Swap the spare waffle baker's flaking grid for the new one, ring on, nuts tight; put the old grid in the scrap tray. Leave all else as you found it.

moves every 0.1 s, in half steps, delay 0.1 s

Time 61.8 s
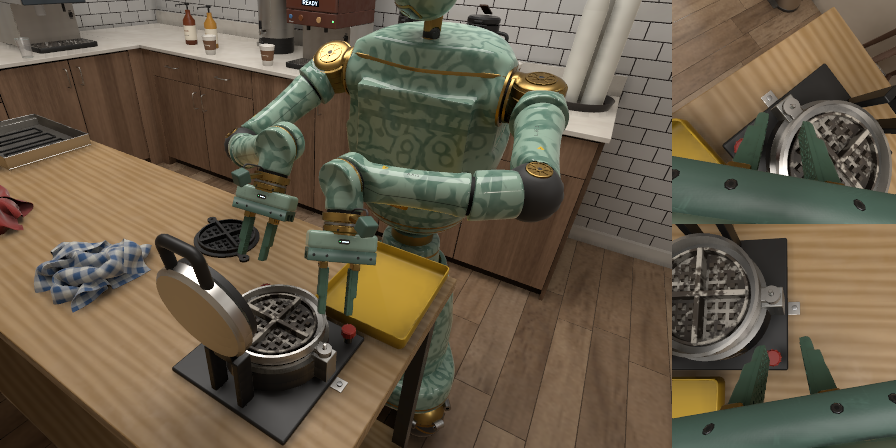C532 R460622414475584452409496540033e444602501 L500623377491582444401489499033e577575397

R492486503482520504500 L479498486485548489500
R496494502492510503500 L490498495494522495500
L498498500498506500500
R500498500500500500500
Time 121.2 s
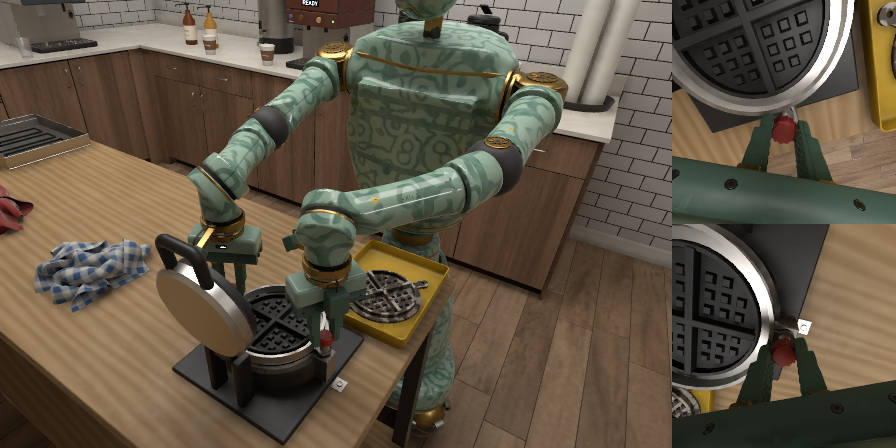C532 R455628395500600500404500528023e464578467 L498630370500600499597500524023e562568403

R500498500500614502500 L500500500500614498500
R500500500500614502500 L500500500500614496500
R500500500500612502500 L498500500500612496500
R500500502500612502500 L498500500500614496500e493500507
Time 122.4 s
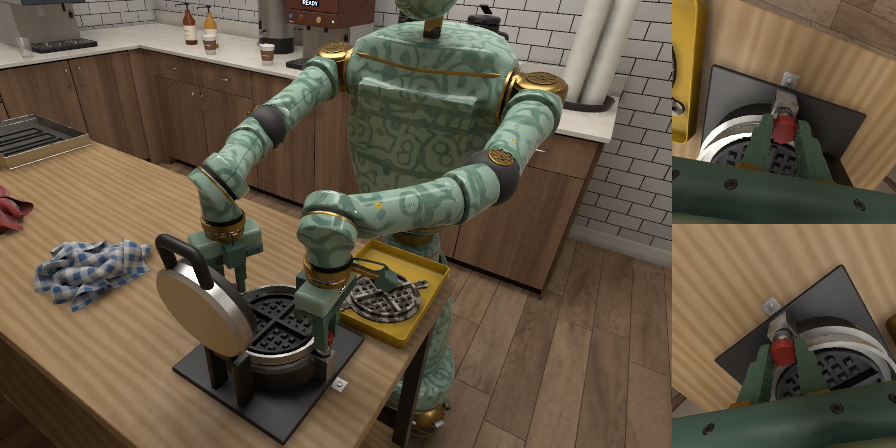C532 R455628395500600500593500536023e463578467 L498630369500600499437500422023e561573404

R500500502500614500500 L496500504500614498500e498500502
R500500502500616500500 L497500506500616498500
R500500502500616500500e496494500 L497500506500616500500
R500500502500616500500 L498500504502618498500
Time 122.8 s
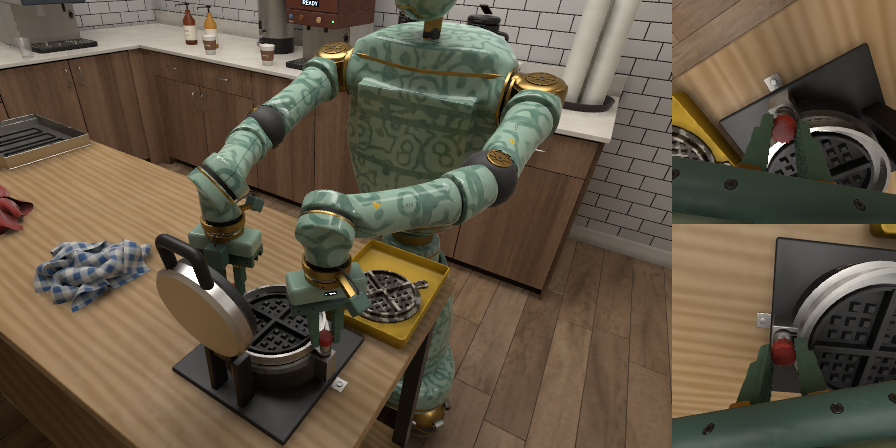C532 R455628395500600500594500465024e462578467 L498630369501600499401500483023e561573404

R500500502500618500500 L500502504502618498500
R500500500500618500500 L498502502500618498500
R498500500500618502500 L498502502500616498500
R498500500500616502500 L498500504500618498500
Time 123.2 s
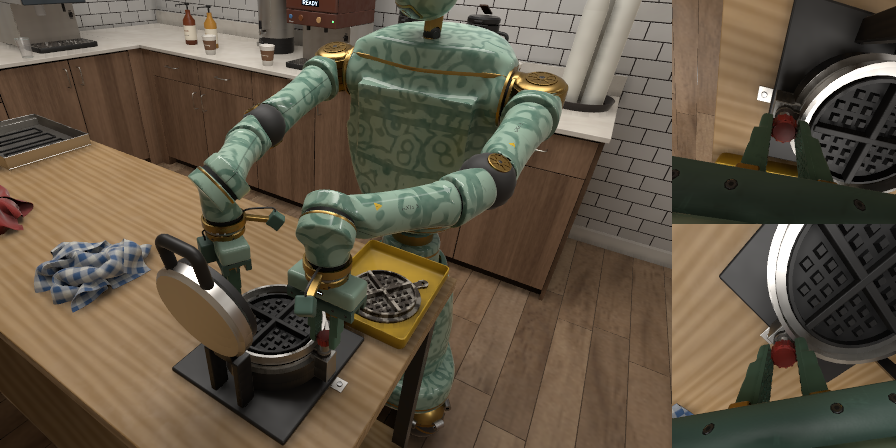C532 R455628395500600500538500407024e462577467 L498630369500600499421501561024e561575405

R498500502500616500500 L500500504500618498500
R500500502500608500500 L498500504500610498500
R500500502500572500500 L498500502500570498500
hold
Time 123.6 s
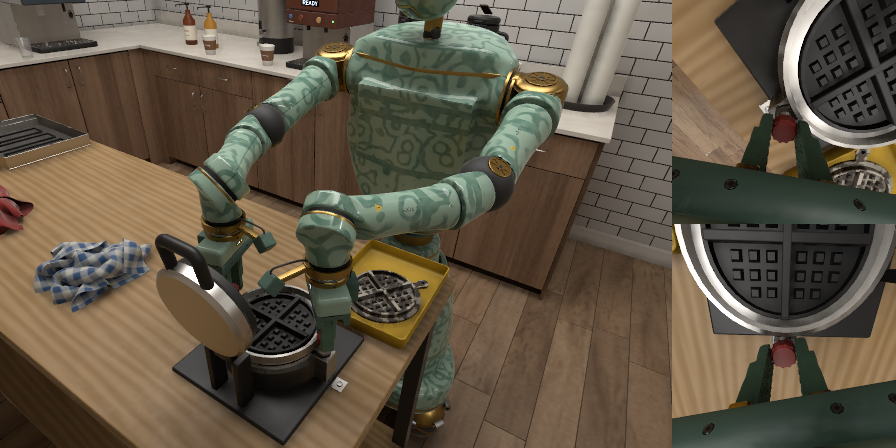C532 R455629395500600500459500409024e462577467 L497630369500600499489501599023e560576406

L500500504500508500500
hold
R500500502500502500537 L500500504500504500537
hold
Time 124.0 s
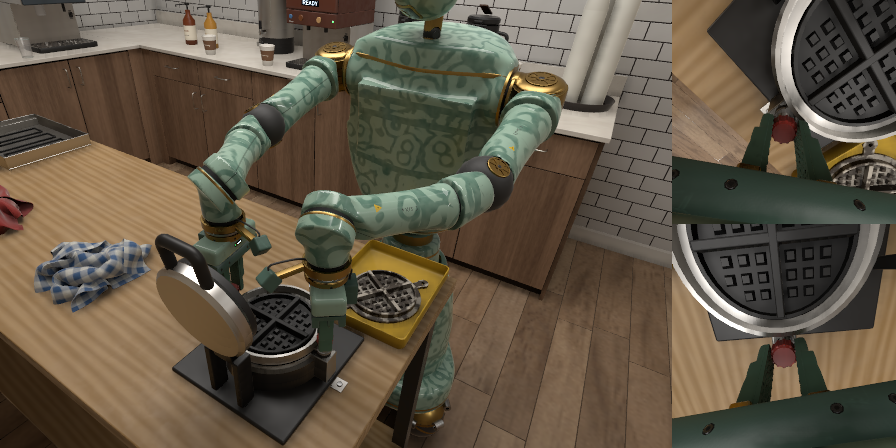C532 R455629395500600500458500409023e462577467 L497630369500600499491501600023e560576406

hold
hold
R500496500 L502496500
R500484500 L502486500e503486494
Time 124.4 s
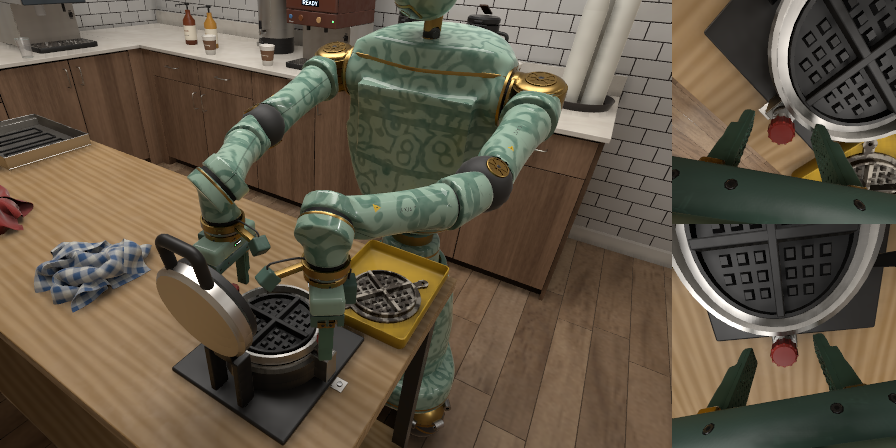C532 R454629395500600500457500410060e462577467 L497631370500600499492501600060e560576406

R502472502500500502500 L502472500
R501460506498494504500e477484512 L504460502496494504500
R501454512493488507500 L507452507493488509500
R502456520487478513500 L517452512489478513500
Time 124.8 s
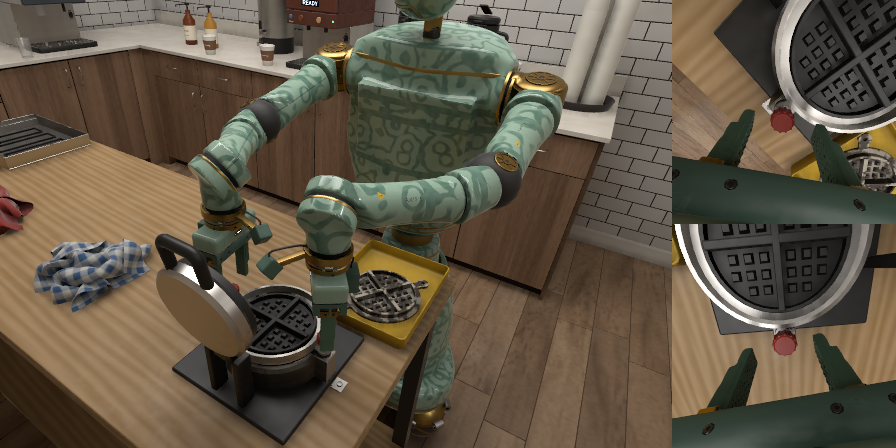C532 R454621396497600497461496408060e457575470 L498623370497600496488503599060e565573402

R505462527484470519500 L523458514484470519500
R505468533482464522500 L527464517480464524500
R506472537480460524500 L530466519479460526500
R508472539477456526500 L532466521479458528500
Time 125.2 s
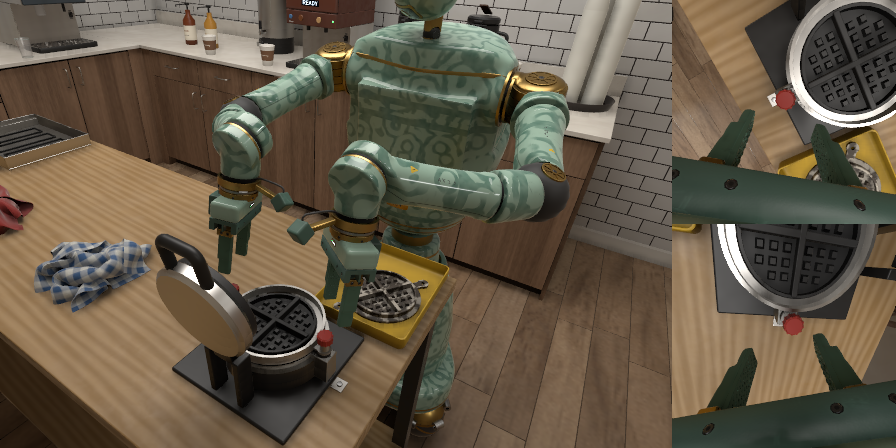C532 R455615402485598484482481403060e448577477 L503616373486597483467512594060e578574396

R508474539477456526500 L532466521479458528500
R507476533480462522500 L530472517482462524500
R505482527484470519500 L525478512484470519500
R505490515493484511500 L513486507491482511500
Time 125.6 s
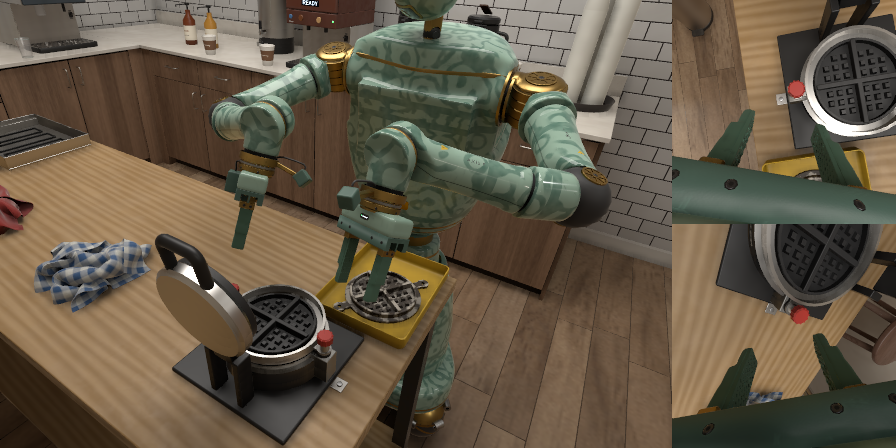C532 R457610409476590463515466407060e439581490 L509609376476590463439516578060e592574393

R501496506498494504500
hold
hold
R502500500
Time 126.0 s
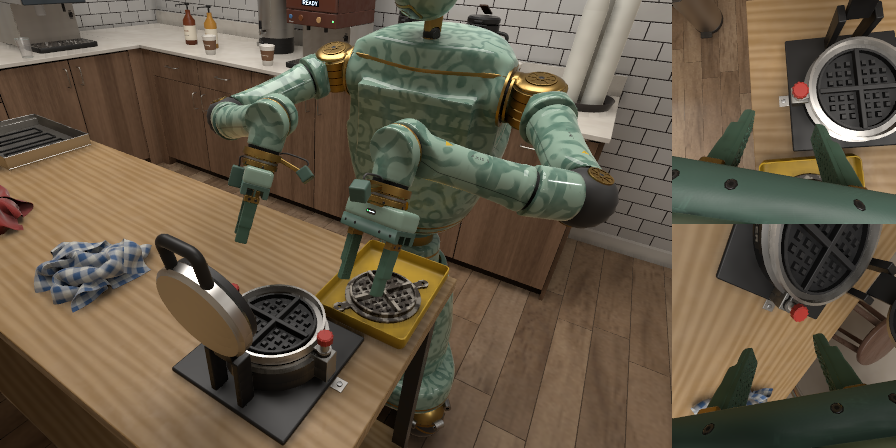C532 R457609410475588460521464409060e437582493 L510608377475588460435516574060e594574393

hold
hold
hold
hold
hold
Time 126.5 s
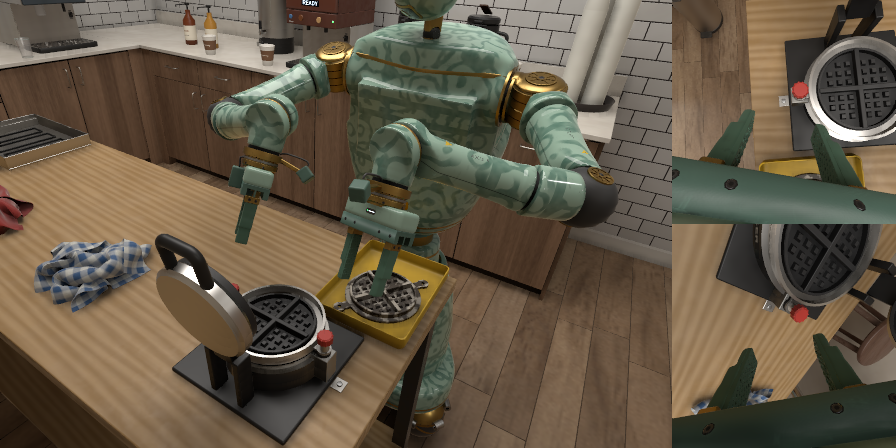C532 R457609410475588460521464409060e437582493 L510608377475588460435516574060e594574393

hold
hold
hold
hold
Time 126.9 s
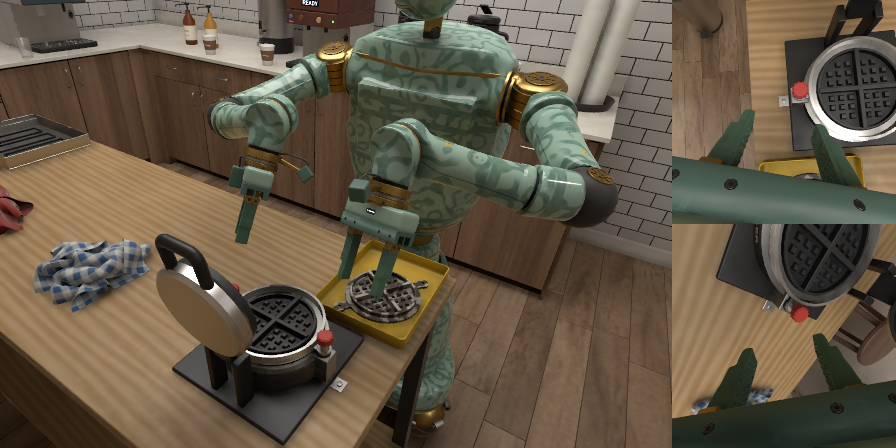C532 R457609410475588460521464409060e437582493 L510608377475588460435516574060e594574393

done
